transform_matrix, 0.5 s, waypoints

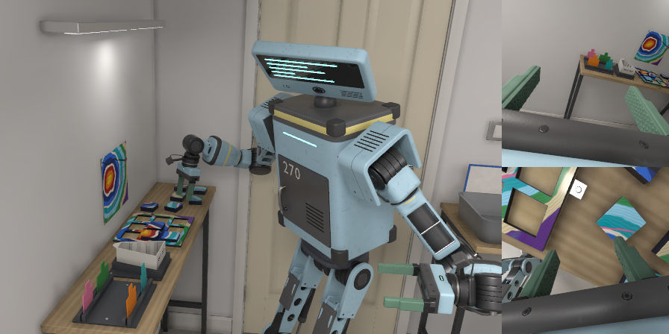R 265 -528 83, 19 3 -98, 10 -100 -1, 71. L 230 506 258, 77 -63 -7, -63 -78 5, 110. Base. Camera 919 1077 782, -49 -82 -31, -87 50 5
right matrix: 0.977 0.097 0.188 0.265 0.093 -0.995 0.028 -0.528 0.190 -0.010 -0.982 0.083; gripper: 0.071
left matrix: 0.086 -0.629 0.772 0.230 -0.004 -0.775 -0.631 0.506 0.996 0.051 -0.069 0.258; gripper: 0.110
base: 0.000 0.000 0.000

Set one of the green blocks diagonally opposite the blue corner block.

right matrix: 0.786 -0.288 0.547 0.191 -0.238 -0.957 -0.162 -0.578 0.571 -0.003 -0.821 0.081
left matrix: 0.086 -0.629 0.772 0.230 -0.005 -0.775 -0.632 0.506 0.996 0.051 -0.070 0.258
